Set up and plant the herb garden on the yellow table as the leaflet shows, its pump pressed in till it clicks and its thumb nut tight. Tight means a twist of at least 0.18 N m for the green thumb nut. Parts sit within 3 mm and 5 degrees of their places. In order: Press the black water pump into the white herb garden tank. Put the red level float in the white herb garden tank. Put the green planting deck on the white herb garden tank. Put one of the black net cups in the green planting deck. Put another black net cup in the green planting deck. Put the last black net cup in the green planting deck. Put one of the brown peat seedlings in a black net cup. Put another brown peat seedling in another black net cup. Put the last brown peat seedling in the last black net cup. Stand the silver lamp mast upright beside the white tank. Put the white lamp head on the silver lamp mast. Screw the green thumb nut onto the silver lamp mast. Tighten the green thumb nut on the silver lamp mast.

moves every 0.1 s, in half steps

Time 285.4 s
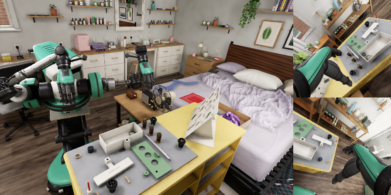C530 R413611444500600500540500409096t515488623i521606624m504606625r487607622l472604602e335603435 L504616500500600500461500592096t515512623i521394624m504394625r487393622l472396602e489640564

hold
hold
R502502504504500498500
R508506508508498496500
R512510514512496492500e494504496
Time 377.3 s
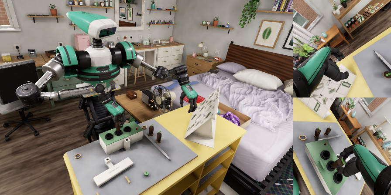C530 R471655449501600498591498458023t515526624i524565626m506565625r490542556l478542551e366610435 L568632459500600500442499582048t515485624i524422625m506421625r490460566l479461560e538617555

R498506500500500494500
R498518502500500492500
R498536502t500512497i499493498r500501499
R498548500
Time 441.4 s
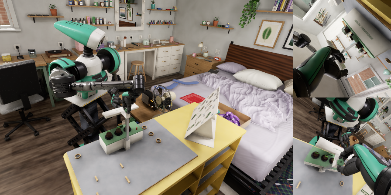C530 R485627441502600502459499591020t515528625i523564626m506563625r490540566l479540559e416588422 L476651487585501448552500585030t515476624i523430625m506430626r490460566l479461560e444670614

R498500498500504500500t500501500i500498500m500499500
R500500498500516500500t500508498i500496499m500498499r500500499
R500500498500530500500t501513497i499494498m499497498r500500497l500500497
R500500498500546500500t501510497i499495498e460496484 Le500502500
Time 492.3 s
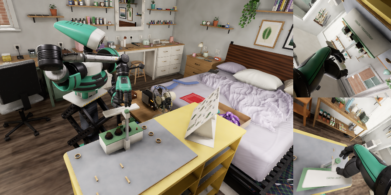C530 R484618444501600501517500401034t516523624i524572625m506573625r490541566l479540559e403560430 L476651487585501448552500585030t515476624i523430625m506430626r490460566l479461560e444670614

R500530476498520500500i500501500l500499501
R500524488498512500500t499491502
R500510496
Ri500501500
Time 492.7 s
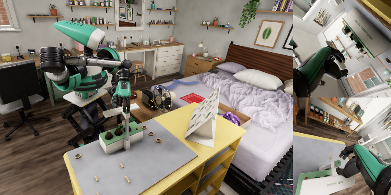C530 R484623441501600500507500400038t515520624i524573625m506573625r490540566l478539560e405562430 L476651487585501448552500585030t515476624i523430625m506430626r490460566l479461560e444670614

Rm500501500
R500500502
R500506502500504500500
R500514500500512500500
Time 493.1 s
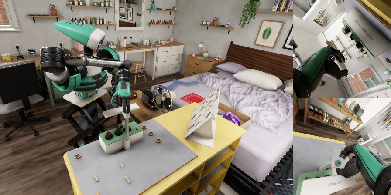C530 R484624441501600500504500400039t515519625i524574625m506574625r490540566l478539560e406562430 L476651487585501448552500585030t515476624i523430625m506430626r490460566l479461560e444670614

R500518500500518500500t500503499i500499500m500499500
R498518500500516500500t501508499i500497500m500497500r500501499l501501499
R498512500500510500500t500506500i500495500m500495500r500501500l501500500
R500506500i500495500
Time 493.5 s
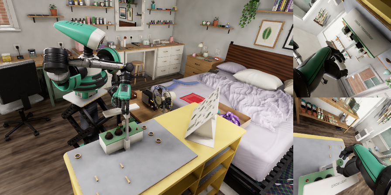C530 R484627441501600500494500400030t515526624i524570625m506571625r490541565l479539559e409563430 L476651487585501448552500585030t515476624i523430625m506430626r490460566l479461560e444670614

R500504500t500502500i500495500m500495500r500500501
R500502500502498500500t500504500i500495500m500495500
Ri500495500
R500498500500496500500t500504500i500495500m500495500
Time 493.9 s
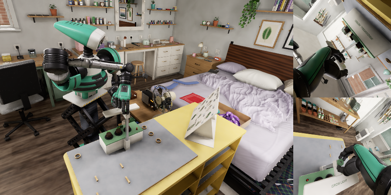C530 R484627441501600501495501400021t515528624i524565626m506565625r490540566l479539560e409563430 L476651487585501448552500585030t515476624i523430625m506430626r490460566l479461560e444670614

Rt500499500i500499500m500495500e498494504
R500500500500496500500
R500500502500488500500i500501500m500495500
R500498502500474500500t500506499i499496499m500498499
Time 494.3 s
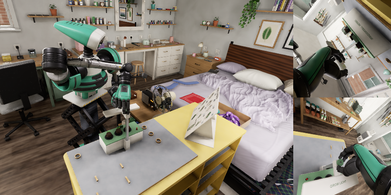C530 R484627441501600501500501400021t515527624i524565626m506561625r490540566l479539560e408563430 L476651487585501448552500585030t515476624i523430625m506430626r490460566l479461560e444670614

R500498500500456500500t501515496i499492498m500495497r500500497l500500498
R500500500502438500500l500500497
R500500500502430500500t500515495i499491497m500494497l501500497e438520470
R500498498500430500500t498517495i498489497m500493498r500500497l501500497
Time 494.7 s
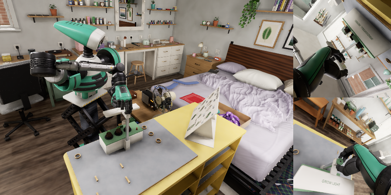C530 R484627440500600501547500412016t519530624i524565626m506559624r491540563l479539557e398566425 L476651487585501448552500585030t515476624i523430625m506430626r490460566l479461560e444670614

R502498500500432498500t496520493i498487496m500493497
R504498500502432498500i498486496r500500497l500500497
R502500502502432500500t497522492i498484495m500495497r499500497e446538478
R502500502502432500500t497524491i498482494m500495498l500500498
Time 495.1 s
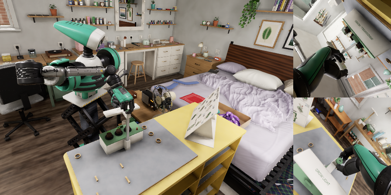C530 R484627439501600500584500445013t520532624i523565626m506555623r490540560l479539554e386574419 L476651487585501448552500585030t515476624i523430625m506430626r490460566l479461560e444670614

R502498504502432500500r500501497l500501498
R500500504502432500500t495524490r500501498
R500500502502430500500t494524490i498481493r500501498e474528492
R498500502502430500500r500501499l500501499
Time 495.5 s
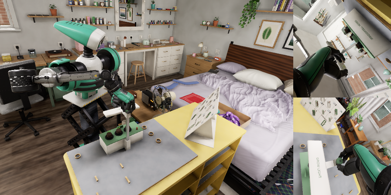C530 R485627439501600501600499493012t515533623i524565626m506556624r490541557l479540552e379581416 L476652487585501448552500585030t515476624i523430625m506430626r490460566l479461560e444670614

R498500500500432500500
R498502500500432500500t501521492r500501499l500501499
R498500500502440500500t504523491i496480493m500490496r499501499l500501499
R498500502502452500500
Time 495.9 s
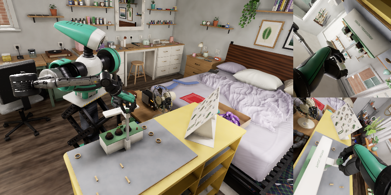C530 R485627439501600500594499534012t511534623i525564625m506558624r490542556l478541551e379585415 L476651487585501448552500585030t515476624i523430625m506430626r490460566l479461560e444670614

R498500502502468500500e514498500
R498500502t506521493i497482494m499492497r500501499
R498500502500496502500t506524491i497481493m499491496
hold
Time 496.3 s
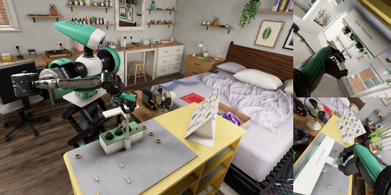C530 R485627439502600501588498547012t512533623i525563626m506557624r490543556l478542551e381585415 L476651487585501448552500585030t515476624i523430625m506430626r490460566l479461560e444670614

Rt506525490
Rt503513496i497491497m500496498
R496500502500498502500t500499500i499500500m500500501
Rt500499500i500501500m500501500
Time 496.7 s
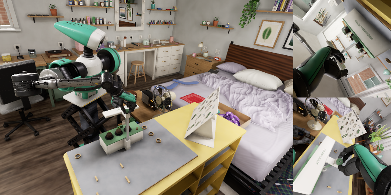C530 R485626439501600501588498548014t511532624i525564626m505558625r490543555l478542551e381585415 L476651487585501448552500585030t515476624i523430625m506430626r490460566l479461560e444670614

R496502502500498502500t500498500i500501500m500501500
R498502504498492500500t500499500i500502500m500502499
R498500506496482498500t500498500i500502500m500503500
R498500506496476498500t502492500i499508499m500512500r500499504l500499503
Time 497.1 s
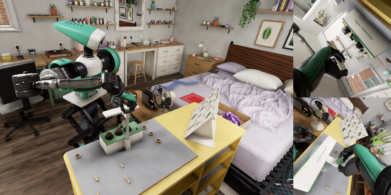C530 R485626439503600499583498556019t511530623i525567626m505560624r490543556l478542551e382585415 L476651487585501448552500585030t515476624i523430625m506430626r490460566l479461560e444670614

R498500506498476500500t503491501m501516501
R498500504500482502500i499505500m501517501r500498507l501498506
R500500502i499501500m501506500r500499504l501499503
R500500500500498500500t501499500m500499500r500500502l500500502
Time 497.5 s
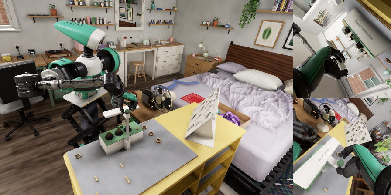C530 R485627440502600499577499564038t514521624i524573625m506576625r490541562l479540556e384586415 L476651487585501448552500585030t515476624i523430625m506430626r490460566l479461560e444670614

Rm500496500r500500502l500500502
hold
R500504500500506500500r500500502
R500510500500514500500r500500502l500500502
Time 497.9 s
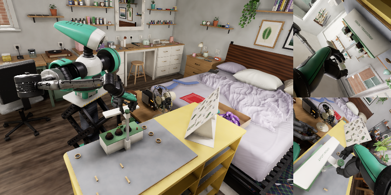C530 R485627440503600499579499562036t515522624i524573625m506573625r490541564l478540558e384586415 L476651487585501448552500585030t515476624i523430625m506430626r490460566l479461560e444670614

R500514498500516500500
R498516496500512500500
R498512496500508500500t500504500i500495500m500496500r500499501l501500501
R500508500
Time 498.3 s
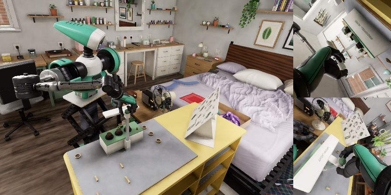C530 R485630439502600499583499555032t515523624i524570625m506571625r490540566l479539560e382587415 L476651487585501448552500585030t515476624i523430625m506430626r490460566l479461560e444670614

R500504500500502500500t500504500i500495500m500496500
Rt500504500i500495500m500496500
Ri500495500m500496500
Rt500504500i500495500m500496500
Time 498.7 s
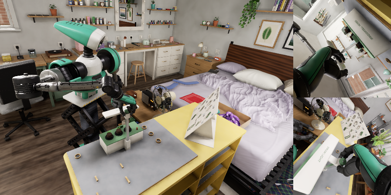C530 R485631439502600499584499555023t515527624i524565626m506566625r490540566l479539560e382587415 L476651487585501448552500585030t515476624i523430625m506430626r490460566l479461560e444670614

Rt500504500i499500500m500496500
Rt500499500i500501500m500495500
R500500500500496500500t500503499i500497499m500499499
R500500500500490500500t501510497i500493498m500496498r500501498l500500498
R500500500500486500500t502517495i499490497m500494497r500500497
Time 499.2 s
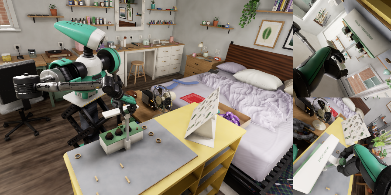C530 R485631439502600499582499558021t515528624i524564625m506564625r490540566l479539560e382587414 L476651487585501448552500585030t515476624i523430625m506430626r490460566l479461560e444670614

R500498500500482500500t502517495m500493497l501500497
R500498500500482500500r500500497
R500498500500486500500i498491498r500500497l501500497e510492502
R500498500500492500500
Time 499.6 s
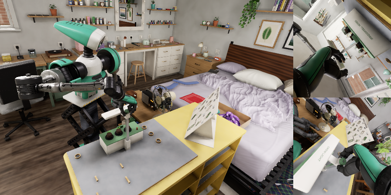C530 R485631439503600499575499566019t515530624i524564625m506564625r490540562l479540557e385587415 L476651487585501448552500585030t515476624i523430625m506430626r490460566l479461560e444670614

R500498500500496500500t501515496r500500497l500500498
Ri499490497l500500498
hold
Rr500501497l500501498
Rt500508498i499495499m500497499r500500499l500500499
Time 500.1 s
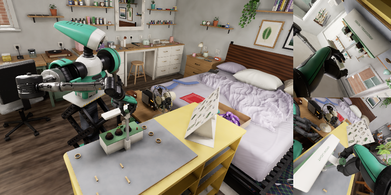C530 R485631439502600499573499568019t516529624i524564626m506564625r490540558l479540553e385587415 L476651487585501448552500585030t515476624i523430625m506430626r490460566l479461560e444670614

Rt500501500i499500500m500500501r500500501l500500501
Rt500499500i500501500m500501500
Rt500498500i500502500m500502500
Rt500498500i500502500m500502499
Rt500498500i500503500m500503500
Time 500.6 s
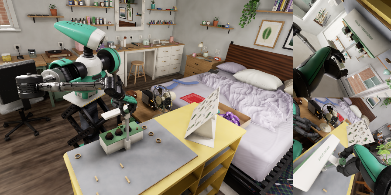C530 R485631439503600499573499568024t516527624i524566626m507566625r491540560l479540554e385587415 L476651487585501448552500585030t515476624i523430625m506430626r490460566l479461560e444670614

Rt500495500i500506500m500506500r500500502l500500502
Rl501499503
Rm500504500
Rt500498500r500500502l501499503
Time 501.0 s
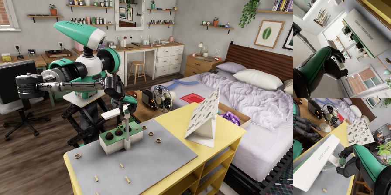C530 R485631439502600499573499568035t515522624i524572626m507572625r491540562l479539557e385587415 L476651487585501448552500585030t515476624i523430625m506430626r490460566l479461560e444670614

Rl500500502
Rr500500502
R500498500r500500502l500500501
Rl500500501
R500494500500498500500r499500502
R500488500500494500500
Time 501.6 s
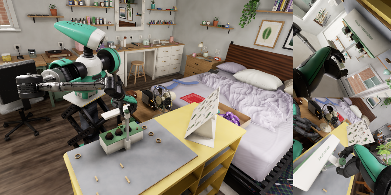C530 R485630439502600499573499569035t515522624i524572626m507572625r490540565l479539559e385587415 L476651487585501448552500585030t515476624i523430625m506430626r490460566l479461560e444670614

R500482500500492500500
R500482500500492500500
R500486500500494500500
hold
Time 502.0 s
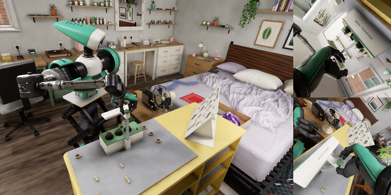C530 R485627439503600499569499573035t515522624i524572626m507572625r490540566l479539560e386586415 L476651487585501448552500585030t515476624i523430625m506430626r490460566l479461560e444670614

R500498500500498500500
hold
hold
R500498502500502500500t500505500i500493499m500496500
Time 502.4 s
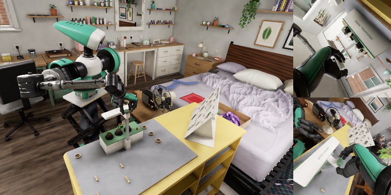C530 R485627439503600499568499573035t515522624i524572626m507572625r490540566l479539560e387586415 L476651487585501448552500585030t515476624i523430625m506430626r490460566l479461560e444670614

hold
R500498502500504500500m500496500
Rt499504500i500496500m500496500
R500500500500504500500t499504500i500496500m500496500
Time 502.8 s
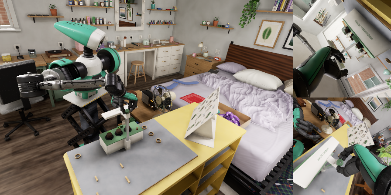C530 R485626439503600499570499572024t515527624i524565625m507567625r490540566l479539560e386586415 L476651487585501448552500585030t515476624i523430625m506430626r490460566l479461560e444670614

Rm500496500
R498500500500504500500t500499500i500501500m500495500
R498500500500506500500t500499500i500501500m500495500
R500500498500516500500m500495500
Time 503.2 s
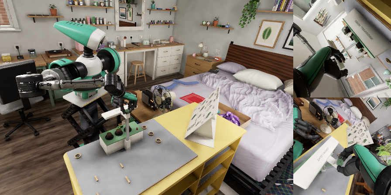C530 R485626439503600499572499570021t515527625i524564625m507563625r490540566l479539560e385586415 L476651487585501448552500585030t515476624i523430625m506430626r490460566l479461560e444670614

R500500498500532500500t501506499i500498500m500499500
R500500500500550500500t502514497i499494499m499497498r500501498l500501498
R500500500500564498500t502515496i499493498m499496497r500500497l501500497e464488504
R500498500500566498500t502515496m499493497
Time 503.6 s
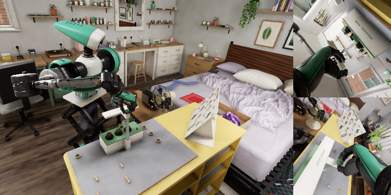C530 R485627439503600499591498540018t514530624i524564625m506562625r490540564l479540558e380585415 L476651487585501448552500585030t515476624i523430625m506430626r490460566l479461560e444670614

R500498502500564498500t503516495i499492497m500492496r500500497l501501497
R500498502500564500500t503518494i498490496m500491496r500500497l501501497
R500498502502564500500t504520493i498488496m500491496
R500498502500562498500t505523492i497487496m499490496r500501497l500500498
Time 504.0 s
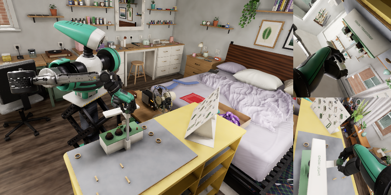C530 R485627439503600500600497494016t513531624i524564625m506561624r490540561l479540555e378582416 L476651487585501448552500585030t515476624i523430625m506430626r490460566l479461560e444670614

R500498502500562500500t505525490i497486495m499489495l500500498e520468510
R500496502500564500500i497485495r500501497l500500498
R502498502500562500500t506525490i498484494m500489495l500501498
R502498502500550500500i498484495r500501498
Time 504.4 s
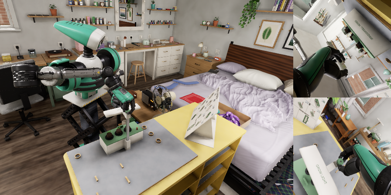C530 R485627439503600500587497450014t512532623i524564625m505560624r490541558l479540552e383576418 L476651487585501448552500585030t515476624i523430625m506430626r490460566l479461560e444670614

R500496502500538500500
R500496502500522500500e518480510
Rr500501499l500501499
Rt510525490i496484494
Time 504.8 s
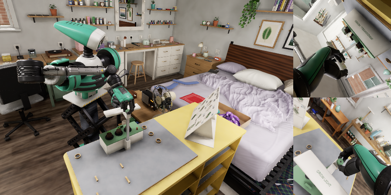C530 R485627439503600500577497436014t511532623i525563625m505560624r490542556l478541551e386572420 L476651487585501448552500585030t515476624i523430625m506430626r490460566l479461560e444670614

R500498500
R500498500500502500500
R500498502500514502500
R500498502500528504500
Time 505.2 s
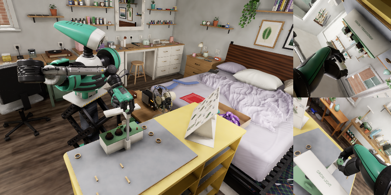C530 R485627439503600500576497435014t512532623i524563625m505559624r490542556l478542551e387572420 L476651487585501448552500585030t515476624i523430625m506430626r490460566l479461560e444670614

R502498502500538502500
R502498502500542500500
R500498502500540500500t511526490r499501500e538474520
R500498502500534502500
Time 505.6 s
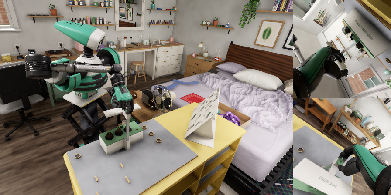C530 R485627440502600500552499415014t511532623i524563625m505560624r490542556l478542551e394567423 L476651487585501448552500585030t515476624i523430625m506430626r490460566l479461560e444670614

R500498502498522502500
hold
R500498500500502500500
R500498500t513526490i497483494
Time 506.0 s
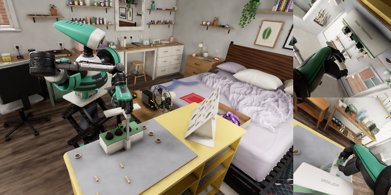C530 R485627440501600499545499411014t511532623i524563625m505560624r489543556l478542551e397566425 L476651487585501448552500585030t515476624i523430625m506430626r490460566l479461560e444670614

R500498502500504500500
R500498502500514500500
R502498502502526500500
R502498502502536500500
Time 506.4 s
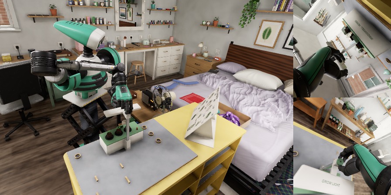C530 R485627440502600500536500407015t511532624i525563625m505560624r489543556l478542551e399565426 L476651487585501448552500585030t515476624i523430625m506430626r490460566l479461560e444670614

R500498502500540502500t514526489
R500498500498538502500
R500498500498532500500e528490518
R500498500500520500500
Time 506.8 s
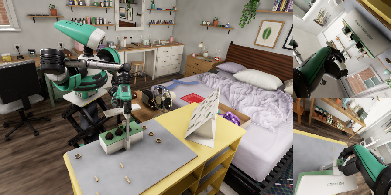C530 R485627440501600500510500401015t513531624i525563625m506561625r489543556l478542551e406563429 L477652487585501448552500585030t515476624i523430625m506430626r490460566l479461560e444670614

hold
hold
hold
hold
hold
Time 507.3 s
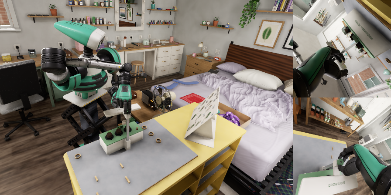C530 R485627440501600500508500400015t513531624i525563625m506561625r489543556l478542551e407563430 L476651487585501448552500585030t515476624i523430625m506430626r490460566l479461560e444670614

R498498500t513527489i496483493
hold
hold
R500498500500516500500
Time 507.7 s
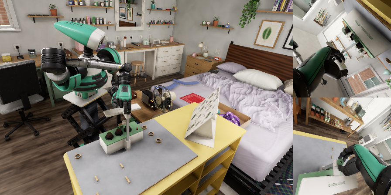C530 R485627440501600500508500400015t513531624i524563625m506561625r489543556l478542551e407563430 L476651487585501448552500585030t515476624i523430625m506430626r490460566l479461560e444670614

R500498500500528500500
R500498502500534500500
R502498500500532500500
R502498500500520500500e514494512
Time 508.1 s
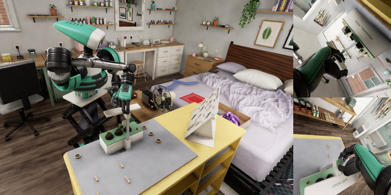C530 R485627440501600501486501401014t512531624i524562625m506560624r489543556l478542551e411563432 L476651487585501448552500585030t515476624i523430625m506430626r490460566l479461560e444670614

Rt515527489m500489495
hold
hold
R500498502502490500500t515523492i497486495m499491496
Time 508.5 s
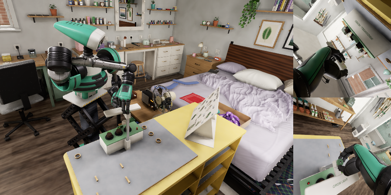C530 R485627440501600501485501401014t512531624i524562625m506560624r489543556l478542551e412562433 L476651487585501448552500585030t515476624i523430625m506430626r490460566l479461560e444670614

R500498502502476500500t513519494i497488496m499493497
R500498502500466500500t512517495i498489497m500494498
R500498502500464500500t510515495i498490497m500495498
R500500502500466498500t508514496i499491497m500496499
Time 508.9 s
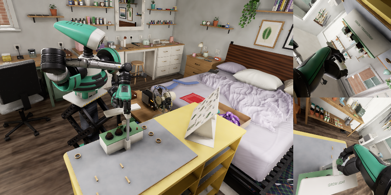C530 R485627440501600501510501401016t516531624i524564626m506560625r489543556l478542551e407563430 L476651487585501448552500585030t515476624i523430625m506430626r490460566l479461560e444670614

R500500502500470500500t506513496
R500500502500482500500t505512497m500497499
R500500502t503511497m500498499
hold
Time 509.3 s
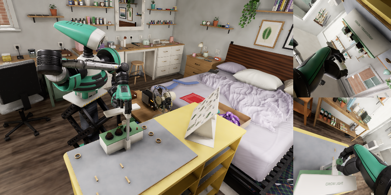C530 R485627441501600501521500402016t517530624i524564625m506559624r489543556l478542551e403564427 L476651487585501448552500585030t515476624i523430625m506430626r490460566l479461560e444670614

Rt502510498i498491498m500500499
Rt501507498i499493498m500501500
R498498500502496500500
R494500498502492500500e488498498
R494500498500490500500t501508498
